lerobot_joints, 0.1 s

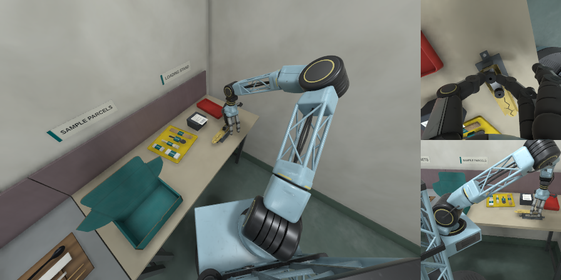R joints 41 54 55 97 -51 58 -165, 760 -60 82, 0 0 -100, -96 -29 0, 19, tips 0 -23 175, 30 95 176, 0 19 178, -30 95 176. Torso joints 472. Camera 16 191 818, 63 -10 -77, -15 -99 0
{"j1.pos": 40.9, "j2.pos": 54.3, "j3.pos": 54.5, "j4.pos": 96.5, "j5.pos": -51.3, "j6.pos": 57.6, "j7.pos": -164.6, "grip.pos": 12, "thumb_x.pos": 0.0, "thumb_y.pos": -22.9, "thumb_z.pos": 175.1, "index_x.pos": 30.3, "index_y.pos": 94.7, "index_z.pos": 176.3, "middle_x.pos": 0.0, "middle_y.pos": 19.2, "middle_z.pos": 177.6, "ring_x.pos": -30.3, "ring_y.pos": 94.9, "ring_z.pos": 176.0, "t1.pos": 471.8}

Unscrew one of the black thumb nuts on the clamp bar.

{"j1.pos": 40.8, "j2.pos": 54.1, "j3.pos": 54.4, "j4.pos": 96.5, "j5.pos": -51.0, "j6.pos": 57.5, "j7.pos": -163.6, "grip.pos": 3, "thumb_x.pos": 0.0, "thumb_y.pos": -18.9, "thumb_z.pos": 173.6, "index_x.pos": 30.3, "index_y.pos": 94.8, "index_z.pos": 176.2, "middle_x.pos": 0.0, "middle_y.pos": 13.2, "middle_z.pos": 175.6, "ring_x.pos": -30.3, "ring_y.pos": 94.6, "ring_z.pos": 176.2, "t1.pos": 471.9}
